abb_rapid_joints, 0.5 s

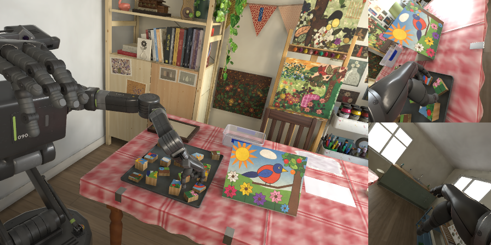R joints 139 26 -91 41 -90 50 -172, 750 -245 550, 63 8 -77, 76 15 63, 96, tips 15 -12 123, 21 106 124, 4 106 125, -13 107 122, -28 104 102. L joints 104 34 -96 70 57 -91 97, 675 314 73, 0 0 -100, -50 -87 0, 32, tips 15 -14 124, 15 -79 125, 7 -44 74, -10 -40 66, -21 -39 59. Torso joints 158. Base. Camera 1067 -407 702, -50 77 -41, 80 59 12
T_ROB_R: MoveAbsJ [139.1,26.2,-91.1,41.2,-90.1,49.5,-172.1], vmax, fine, tool0;
T_ROB_R: g_MoveTo 96.0;
T_ROB_R: Set_thumb [15.0,-12.1,123.0];
T_ROB_R: Set_index [21.1,105.7,124.2];
T_ROB_R: Set_middle [4.0,106.4,125.3];
T_ROB_R: Set_ring [-12.5,106.7,121.6];
T_ROB_R: Set_little [-28.1,104.4,102.2];
T_ROB_L: MoveAbsJ [104.3,34.3,-95.9,70.3,56.6,-90.6,96.6], vmax, fine, tool0;
T_ROB_L: g_MoveTo 32.5;
T_ROB_L: Set_thumb [15.0,-14.0,124.1];
T_ROB_L: Set_index [15.2,-79.1,125.1];
T_ROB_L: Set_middle [6.6,-43.9,73.9];
T_ROB_L: Set_ring [-9.7,-40.0,65.9];
T_ROB_L: Set_little [-21.1,-38.6,59.4];
Set_torso [157.9];
Set_base [0.0,0.0,0.0];

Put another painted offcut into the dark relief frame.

T_ROB_R: Set_thumb [14.9,-12.0,123.1];
T_ROB_R: Set_index [21.1,105.6,124.3];
T_ROB_R: Set_middle [3.9,106.3,125.3];
T_ROB_R: Set_ring [-12.6,106.7,121.6];
T_ROB_R: Set_little [-28.2,104.3,102.2];
T_ROB_L: MoveAbsJ [103.0,34.3,-96.0,70.2,55.9,-89.7,97.4], vmax, fine, tool0;
T_ROB_L: g_MoveTo 32.6;
T_ROB_L: Set_thumb [14.9,-14.0,124.1];
T_ROB_L: Set_index [15.2,-79.6,125.1];
T_ROB_L: Set_middle [6.6,-43.9,74.0];
T_ROB_L: Set_ring [-9.7,-39.9,65.8];
T_ROB_L: Set_little [-20.5,-38.8,58.7];
